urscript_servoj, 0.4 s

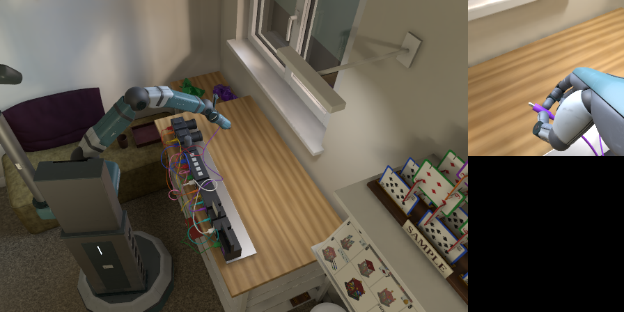R joints 63 45 81 24 75, 404 -608 1000, 64 2 -77, -47 -78 -42, 1, tips 18 34 107, 19 55 108, 7 46 62. Torso joints 679. Base. Camera -1005 -472 2351, 65 -10 -75, -10 -99 4
servoj([1.1080, 0.7825, 1.4122, 0.4203, 1.3073])
rq_move(253)
set_thumb([0.018, 0.034, 0.107])
set_index([0.019, 0.055, 0.108])
set_middle([0.007, 0.046, 0.062])
set_torso([0.679])
set_base([0.000, 0.000, 0.0000])

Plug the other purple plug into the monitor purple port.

servoj([1.1092, 0.7826, 1.4121, 0.4203, 1.3066])
rq_move(255)
set_thumb([0.018, 0.040, 0.104])
set_index([0.020, 0.048, 0.104])
set_base([-0.121, -0.002, 0.0390])
